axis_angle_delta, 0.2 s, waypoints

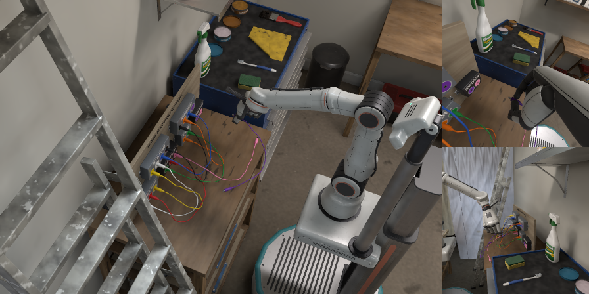R 561 -146 178, 33 14 -93, 0 -99 -14, 0, tips 25 55 155, 26 80 156, 9 64 89, -15 61 79, -31 60 72. Base. Camera 177 1174 1737, 20 -58 -79, -92 -38 5

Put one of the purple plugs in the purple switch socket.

position: 2.0 -0.8 -5.6; rotation: 0.92 -0.34 -0.19 1.1; thumb: 0.1 1.7 -0.8; index: 0.4 -1.8 -1.2; middle: 0.0 0.0 0.0; ring: 0.0 0.0 0.0; little: 0.0 0.0 0.0
base: 0.0 0.0 0.0
